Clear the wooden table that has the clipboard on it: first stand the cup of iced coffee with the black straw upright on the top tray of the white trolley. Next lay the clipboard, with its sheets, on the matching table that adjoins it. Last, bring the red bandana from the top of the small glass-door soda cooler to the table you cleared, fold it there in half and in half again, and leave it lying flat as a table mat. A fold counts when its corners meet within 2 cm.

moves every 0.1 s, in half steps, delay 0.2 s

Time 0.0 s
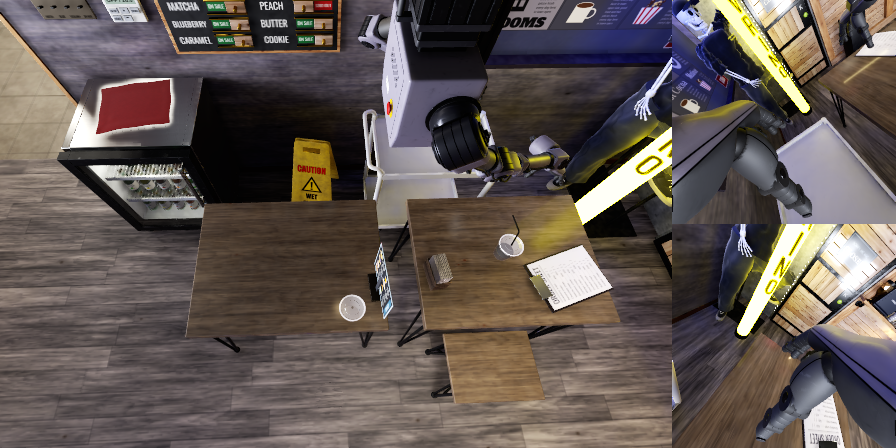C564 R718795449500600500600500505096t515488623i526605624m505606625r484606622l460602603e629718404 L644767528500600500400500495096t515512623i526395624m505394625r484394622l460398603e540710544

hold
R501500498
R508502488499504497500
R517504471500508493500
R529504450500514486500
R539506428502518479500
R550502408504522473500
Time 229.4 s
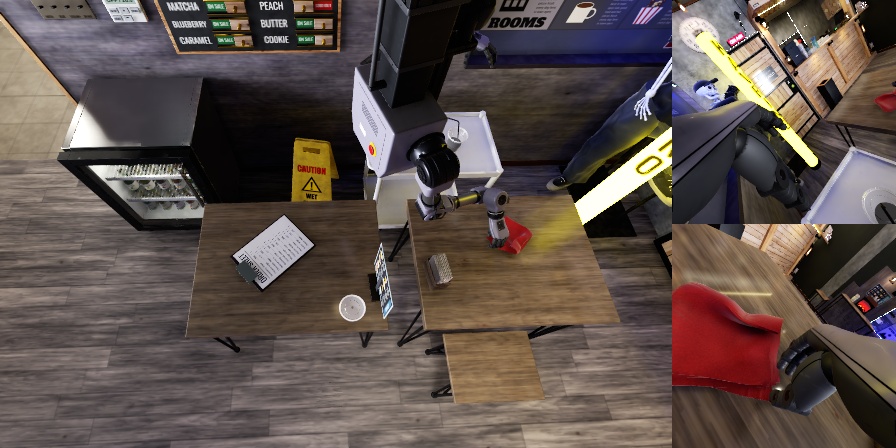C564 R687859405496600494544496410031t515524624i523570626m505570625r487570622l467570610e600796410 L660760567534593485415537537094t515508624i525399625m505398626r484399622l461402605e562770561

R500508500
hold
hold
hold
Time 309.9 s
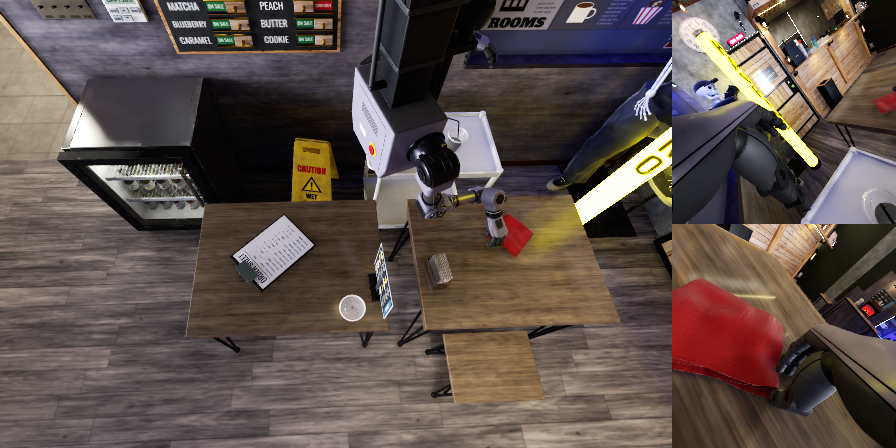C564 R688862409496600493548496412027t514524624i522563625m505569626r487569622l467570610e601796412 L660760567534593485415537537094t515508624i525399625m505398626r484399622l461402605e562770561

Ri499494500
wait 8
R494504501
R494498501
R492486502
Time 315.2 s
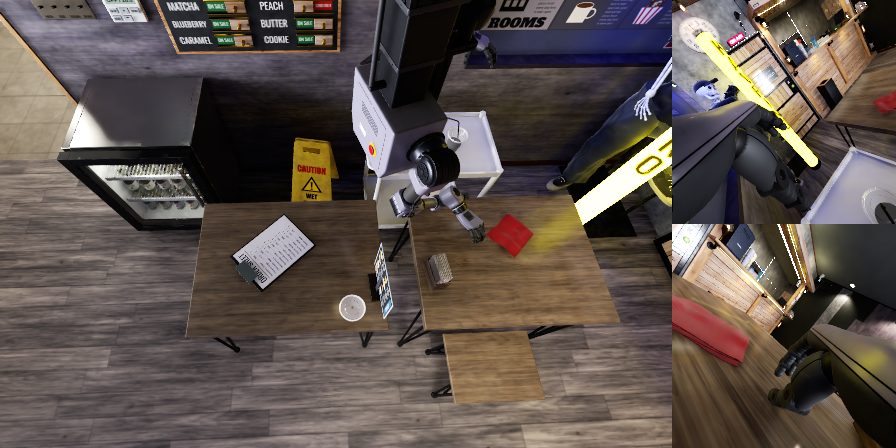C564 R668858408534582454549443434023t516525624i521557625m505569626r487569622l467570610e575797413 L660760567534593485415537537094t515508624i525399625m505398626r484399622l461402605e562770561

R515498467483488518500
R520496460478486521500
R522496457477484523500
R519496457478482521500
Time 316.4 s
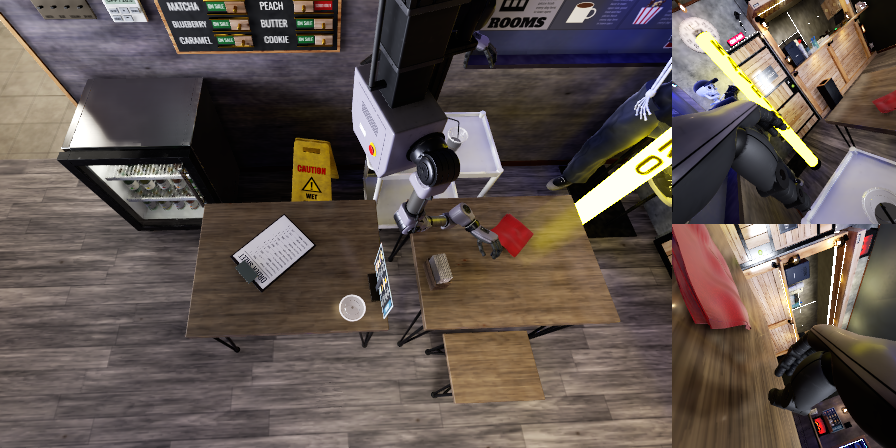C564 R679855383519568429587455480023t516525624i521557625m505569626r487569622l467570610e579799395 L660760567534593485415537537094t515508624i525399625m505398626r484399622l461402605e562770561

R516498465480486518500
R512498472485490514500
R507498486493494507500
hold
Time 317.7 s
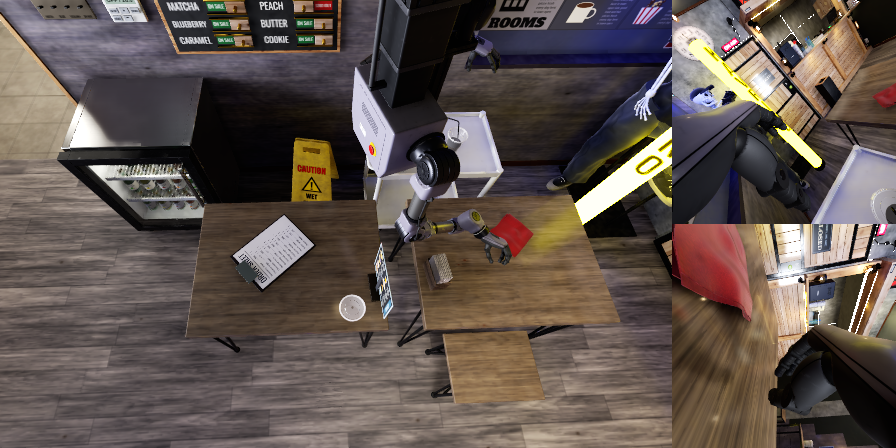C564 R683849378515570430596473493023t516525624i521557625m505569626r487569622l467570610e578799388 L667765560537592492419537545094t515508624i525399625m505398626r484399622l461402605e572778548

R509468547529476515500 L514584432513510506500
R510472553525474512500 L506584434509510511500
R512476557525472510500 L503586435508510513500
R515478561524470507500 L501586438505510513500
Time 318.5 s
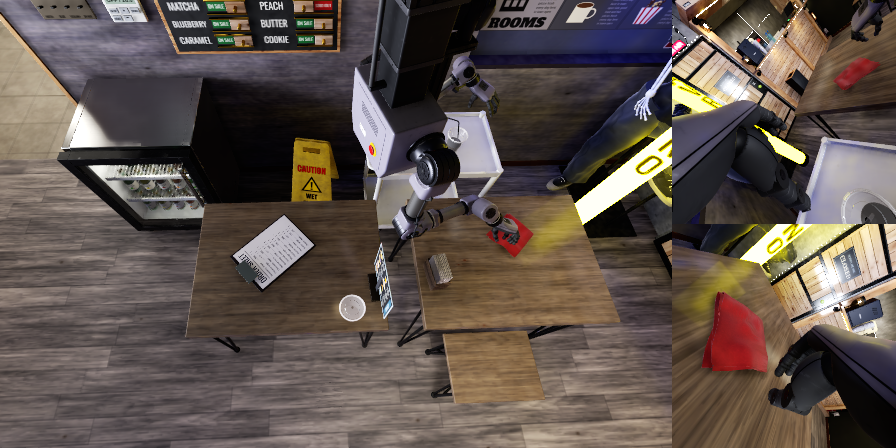C564 R688838401519593467597488521023t516525624i521557625m505569626r487569622l467570610e578799392 L671799534526597502424519562094t515508624i525399625m505398626r484399622l461402605e579790512

R518486573519466501500 L494586438499514523500
R521488577518464498500 L494582438499514523500
R521490579518464498500 L494568448499512519500
R522492582519464496500 L496552459500510514500
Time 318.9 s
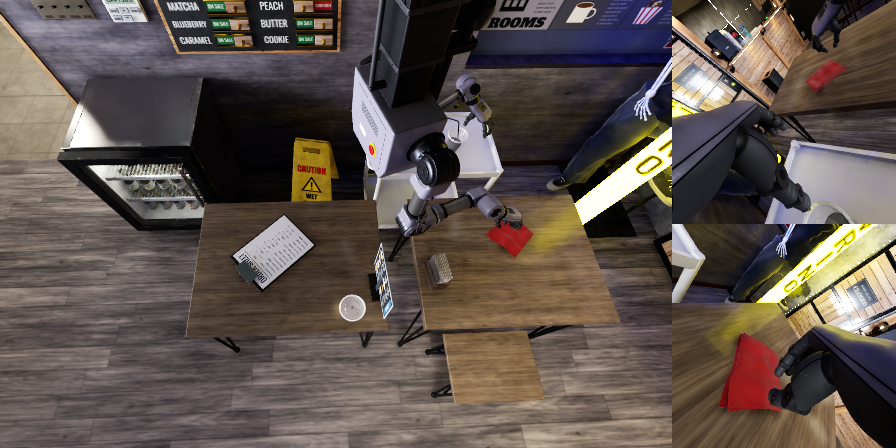C564 R692835416524596485589484542023t516525624i521557625m505569626r487569622l467570610e582799396 L669817521510599499428508569094t515508624i525399625m505398626r484399622l461402605e582790501

R522494582518464495500 L497526479500504507500
R524496586518464495500 L497510493
R524496589518466495500 L499500502
R525496592519466493500 L501500503500500500500
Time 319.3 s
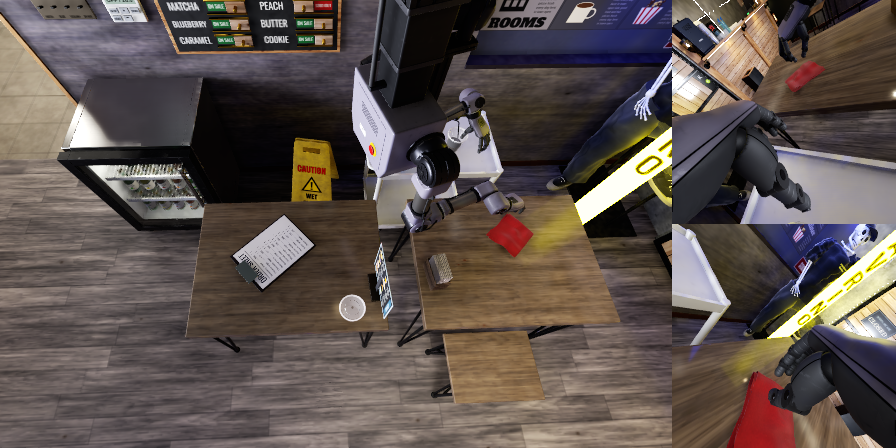C564 R697833434529596503575475561023t516525624i521557625m505569626r487569622l467570610e589799400 L668826513501600499432502573094t515508624i525399625m505398626r484399622l461402605e583789497

R522498592517466492500
R521502594519466493500
R520506598522466493500
R519508597522468493500
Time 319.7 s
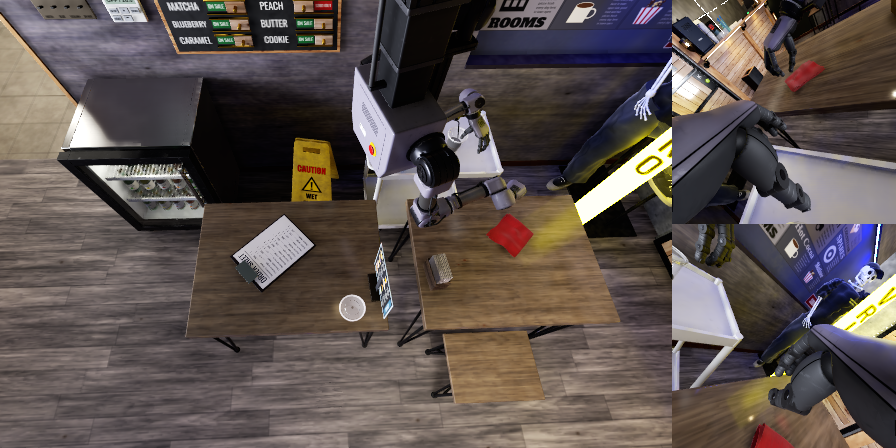C564 R702832454531593522557464574023t516525624i521557625m505569626r487569622l467570610e598797406 L668826514501600499432502573094t515508624i525399625m505398626r484399622l461402605e583789497

R514508582518474495500
R510508564514480497500
R505508535510490500500
hold
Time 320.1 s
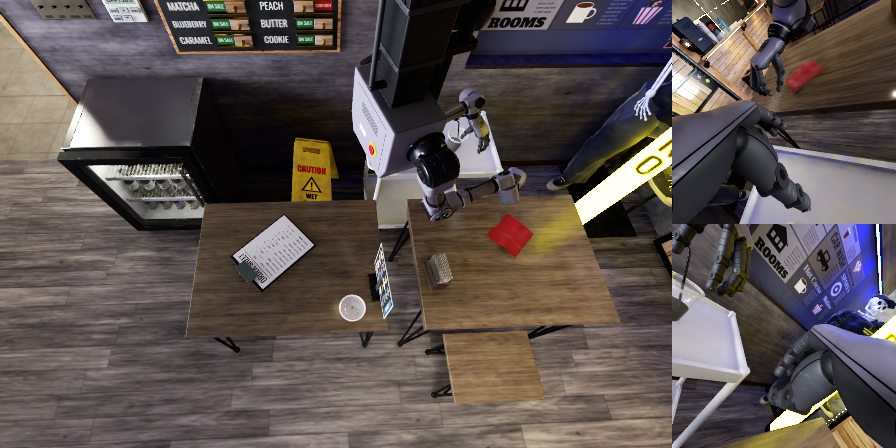C564 R706833473528587540539451578023t516525624i521557625m505569626r487569622l467570610e609794411 L668826514501600499432502573094t515508624i525399625m505398626r484399622l461402605e583789497

hold
R498500499
B500499499
B499492492
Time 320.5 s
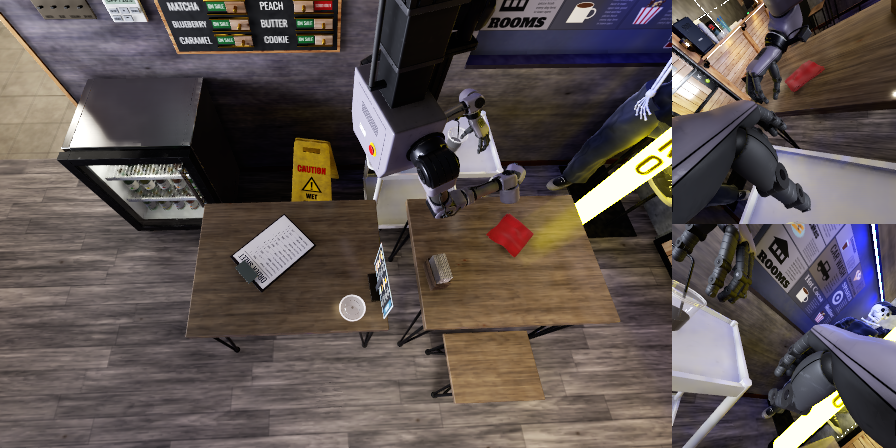C564 R706834476527586544537449577023t516525624i521557625m505569626r487569622l467570610e610794411 L668826514501600499432502573094t515508624i525399625m505398626r484399622l461402605e583789497

B496480480
L503500492 B493465465
B490452452
B488443443
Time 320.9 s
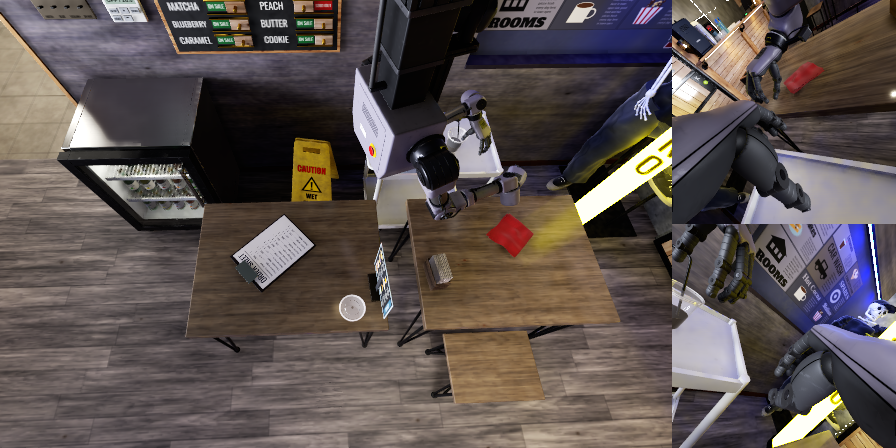C564 R708834467529585543540448576023t516525624i521557625m505569626r487569622l467570610e609794401 L671826506501600499434502575094t515508624i525399625m505398626r484399622l461402605e587789488

B487439439
B487441440
B488445444
B490454454
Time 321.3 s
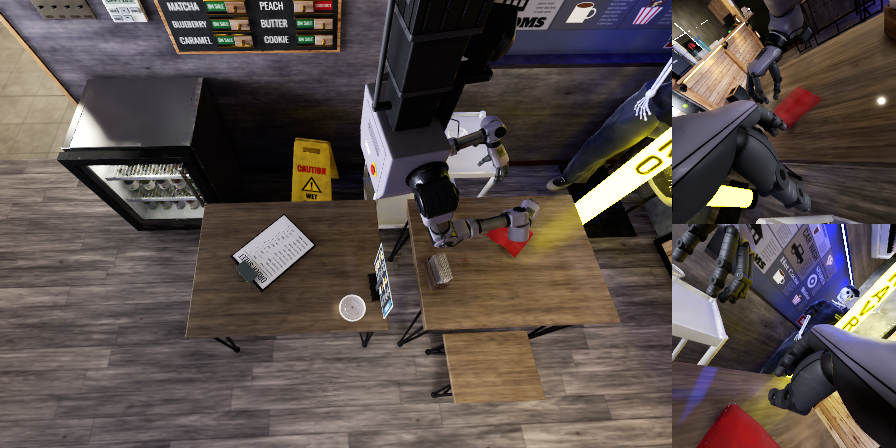C564 R713834416535586538551449569023t516525624i521557625m505569626r487569622l467570610e605794368 L683826461501600499447502585094t515508624i525399625m505398626r484399622l461402605e598789457

B493466466
B496481481
hold
hold
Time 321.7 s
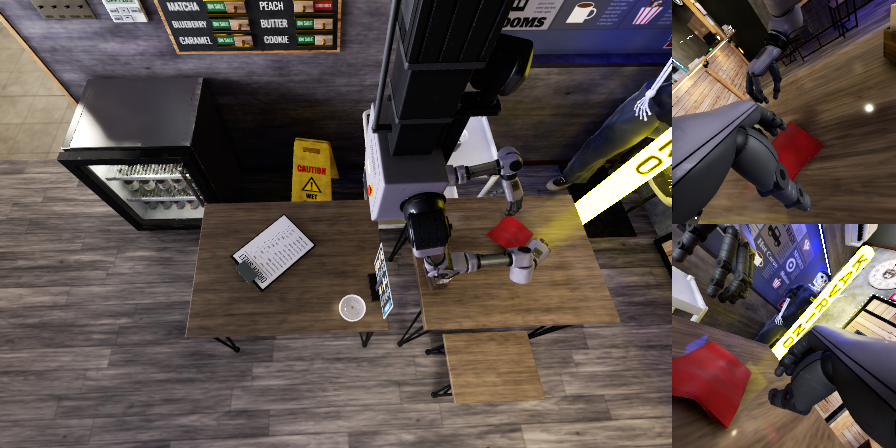C564 R710834378540586533559449562023t516525624i521557625m505569626r487569622l467570610e599794348 L687826426501600498458502591094t515508624i525399625m505398626r484399622l461402605e601789437

hold
hold
hold
hold
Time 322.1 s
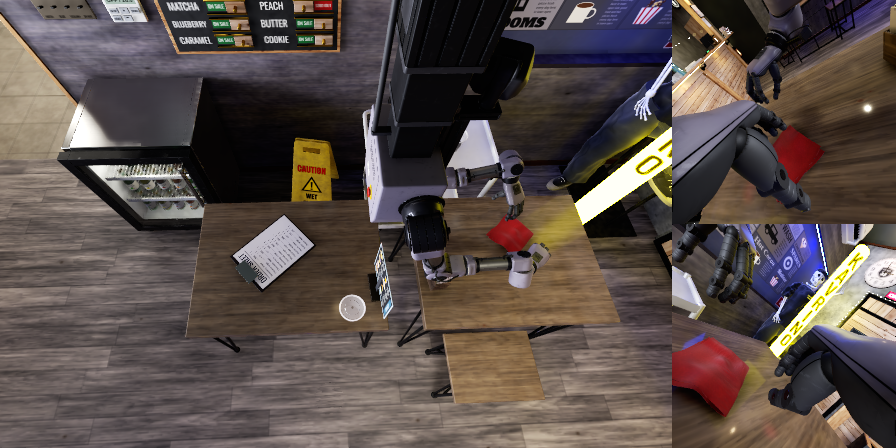C564 R710834379540586533560449562023t516525624i521557625m505569626r487569622l467570610e599794348 L687826427501600499458502591094t515508624i525399625m505398626r484399622l461402605e601789438

hold
Rt499516500i501509500m500513500r499515500l498509500
Rt499518499i501511501m500518502r498519502l497514499
Ri502520503m500520502r498519501l497516498
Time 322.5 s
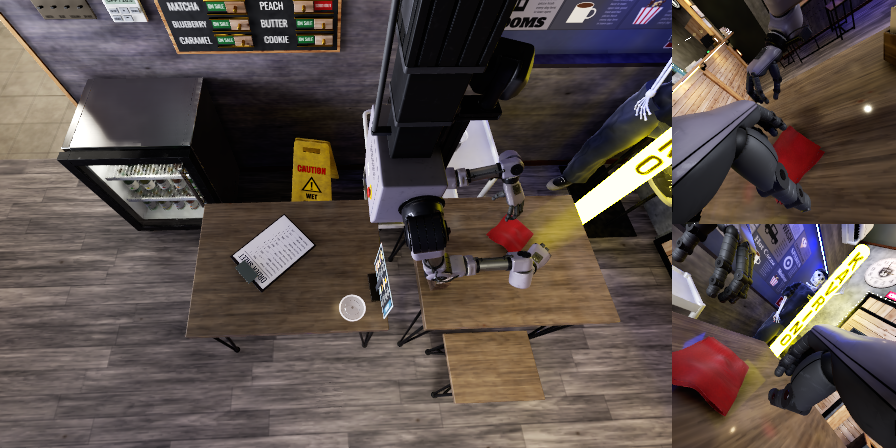C564 R710834379540586533560449562023t516526624i521557625m505570626r487570622l467571610e599794348 L687826427501600499458502591094t515508624i525399625m505398626r484399622l461402605e601789438

Ri502520502m500520501r498519499l497516496
Ri502520500m500520498r498520497l497516495
Ri502520498m500520497r498519496l497515493
Ri502520497m500520495r498519494l497515492
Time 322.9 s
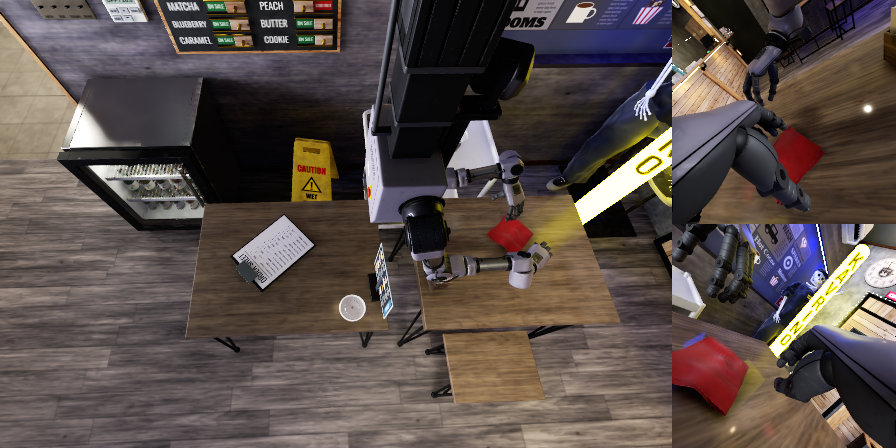C564 R710834379540586533560449562031t515543623i523581628m505597628r485597622l463592607e599794348 L687826427501600498458502591094t515508624i525399625m505398626r484399622l461402605e601789438

Ri502520495m500520494r498519492l497514491
Ri502518494m500519492r498518490l497513490
Ri502515494m500516493r499514492
Ri501512493m500512494r499509494
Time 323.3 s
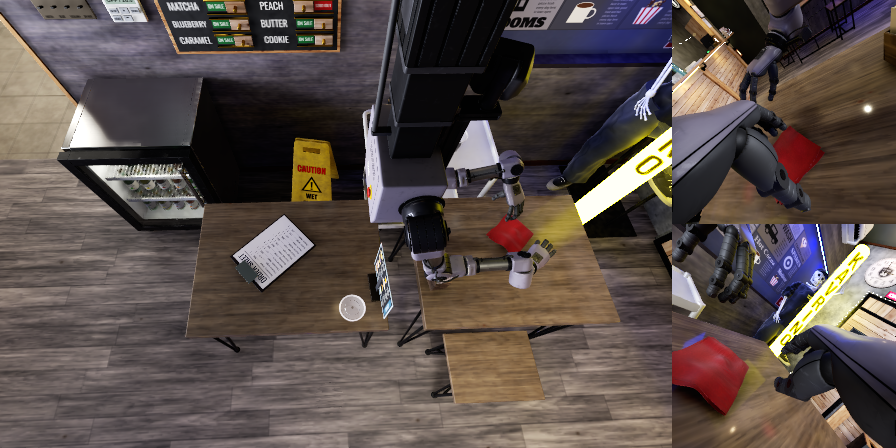C564 R710834379540586533560449562057t515543623i526607624m505623621r482623614l458611596e599794348 L687826427501600498458502591094t515508624i525399625m505398626r484399622l461402605e601789438

Ri501508495m500508496r499506496
Ri501508495m500507496
Ri501508495
Ri501507495
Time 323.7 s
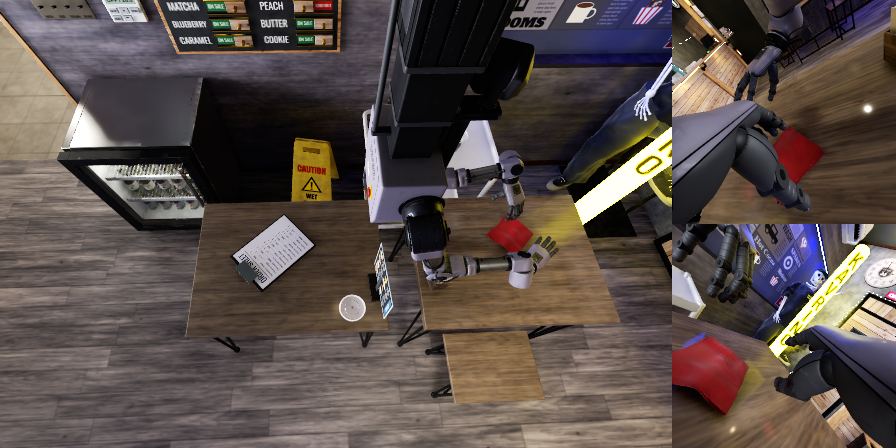C564 R710834379540586533560449562071t515543623i527619618m505639614r481635606l457617591e599794348 L687826427501600498458502591094t515508624i525399625m505398626r484399622l461402605e601789438

R501500503t501502499i501507495
Rt500501499i501507494
Rt500499500
Rt500499500i501507494
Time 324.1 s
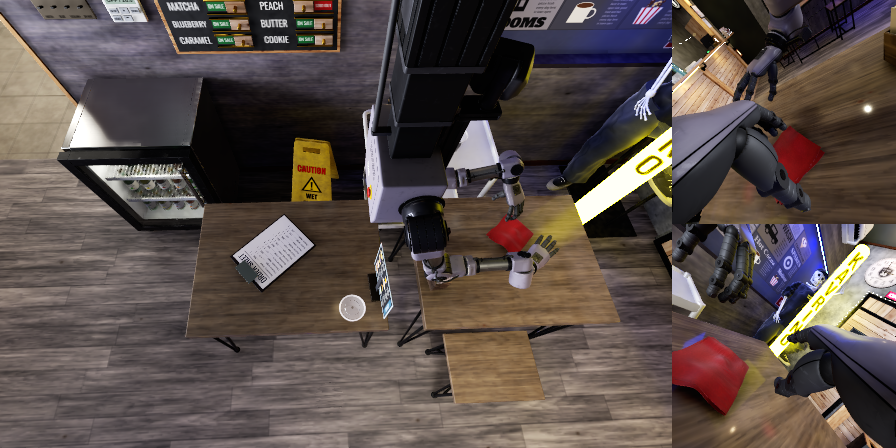C564 R710834379540586533560449562076t516544623i528627613m505642612r481636606l457617591e599794348 L687826426501600498458502591094t515508624i525399625m505398626r484399622l461402605e601789438

Ri501507494
R494508501 L499510502
R484524502502500501500t500501500 L499530502
R471548504501502503500t500501499 L497554505
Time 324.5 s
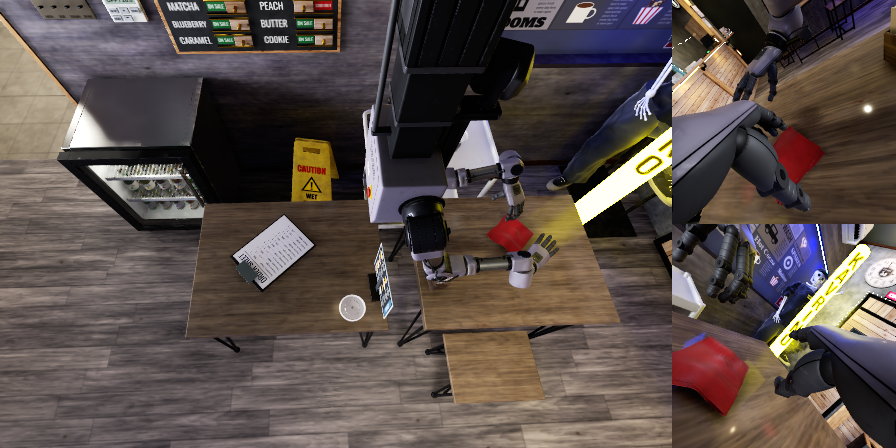C564 R711834379540586533560449562080t516543623i529633608m505642612r481636606l457617591e599794348 L687826427501600498458502591094t515508624i525399625m505398626r484399622l461402605e601789438

R458566505502504504500 L497574508
R451576508t500502499i500501499 L497586508
R451578508502502504500t501503499 L497588508
R456572504502502504500 L498582506
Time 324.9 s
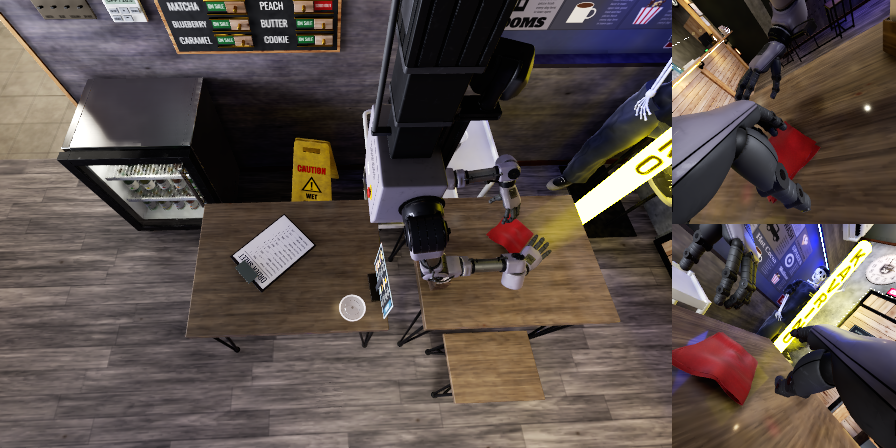C564 R704844380539586533562449560079t516544622i529634607m505642612r481636606l457617591e593796348 L686838428501600498458502591094t515508624i525399625m505398626r484399622l461402605e600790441

R466556504502502504500 L498564506
R477538502 L499542504
R490516500
Rt500499500 L502502501
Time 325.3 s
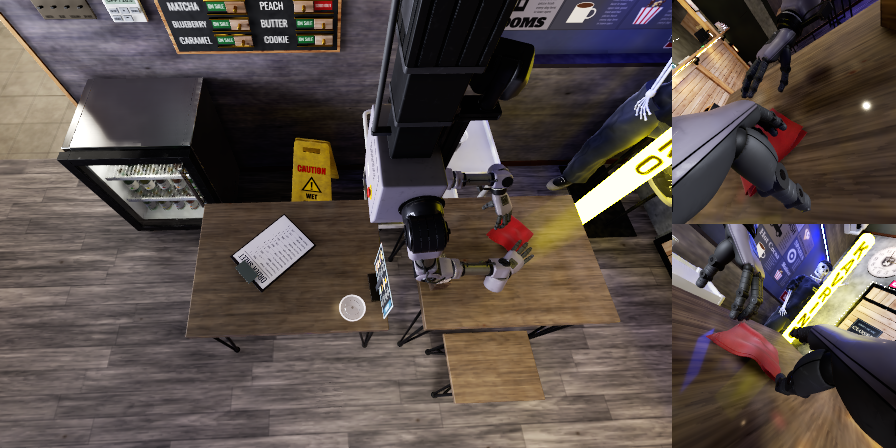C564 R695858381537586534564450558076t517547621i529634607m505642612r481636606l457617591e590797348 L686855429500600498458502591094t515508624i525399625m505398626r484399622l461402605e601790443

hold
hold
R499502509499500502500 L499504497
R499506516498500503500 L501508496
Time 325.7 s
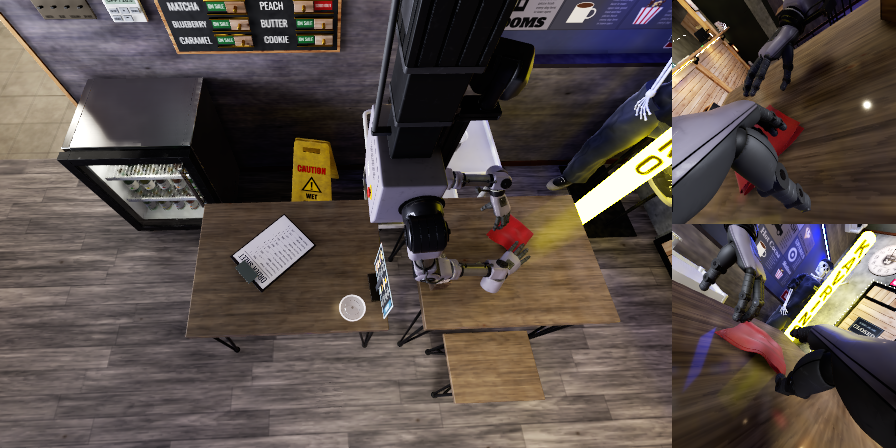C564 R695859381537587534564450559076t517547621i529634607m505642612r481636606l457617591e590797348 L686855429501600498458502591094t515508624i525399625m505398626r484399622l461402605e601790443

R498508528498500503500 L500514493
R498510532497500505500 L500516493
R498512535495500504500 L500518490
R498512535495500504500 L501518491
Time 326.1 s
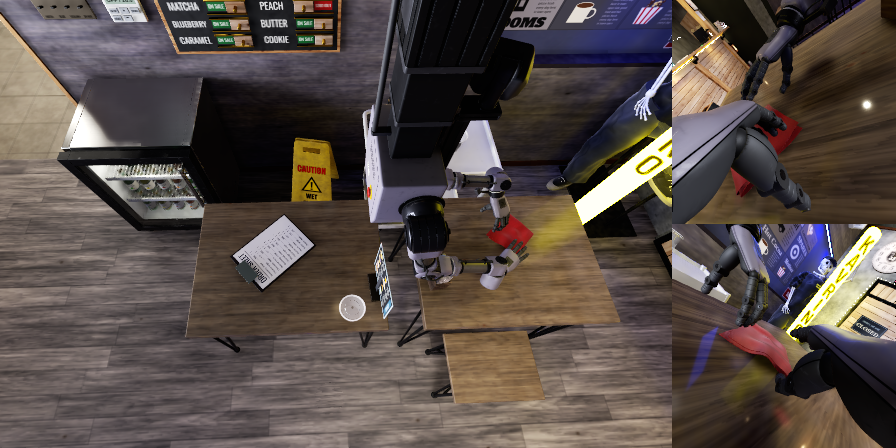C564 R694861386535588532565453559077t517546621i529634607m505642612r481636606l457617591e590796352 L686857428501600498458502591094t515508624i525399625m505398626r484399622l461402605e601789443

R498510528495500504500 L501514491
R498506521 L500512493
R498504511
R499502504499500502500
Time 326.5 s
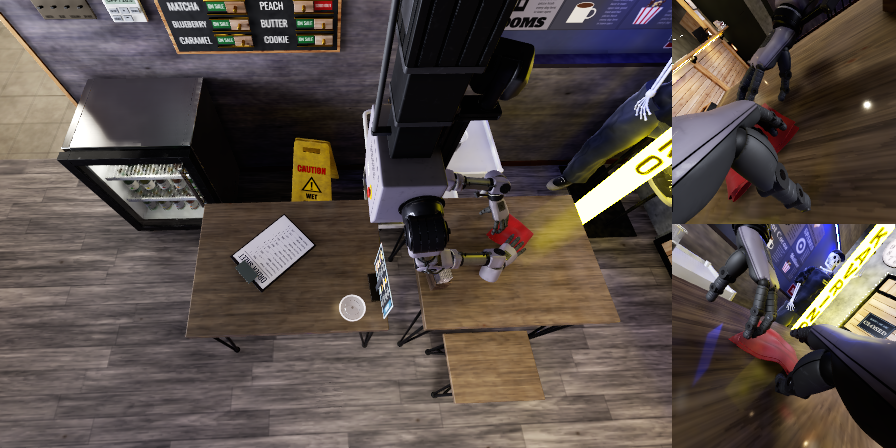C564 R694863392532590530566456561077t517546621i529634607m505642612r481636606l457617591e592795357 L686860426501600499458502591094t515508624i525399625m505398626r484399622l461402605e602789442

hold
hold
hold
L500502500
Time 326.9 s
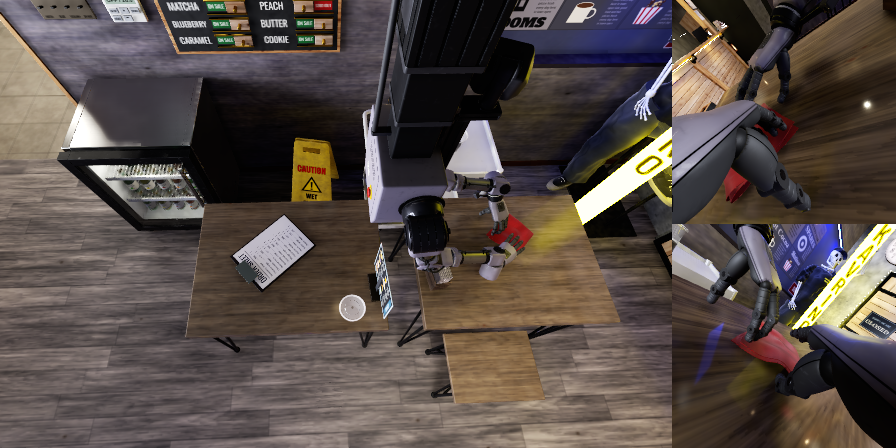C564 R694863392532590529566457561077t517546621i529634607m505642612r481636606l457617591e592795357 L686861426501600499458502591094t515508624i525399625m505398626r484399622l461402605e603789442

L500506500
L500506500
L500506500
hold
L500504500
